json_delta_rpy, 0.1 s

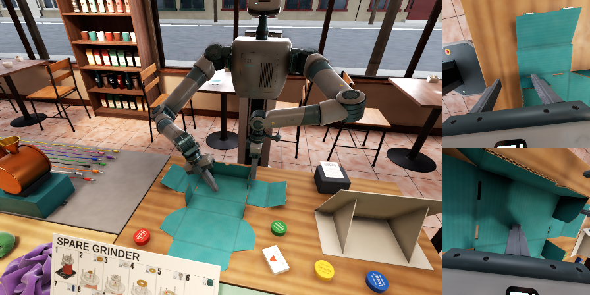R 621 -128 16, 1 48 -88, 0 88 48, 0. L 508 36 57, 0 0 -100, 100 -2 0, 81. Base. Camera 1375 62 756, -81 -17 -56, -20 98 -1

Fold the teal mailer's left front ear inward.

{"left": {"position": {"x": -1.6, "y": -9.2, "z": 0.1}}}
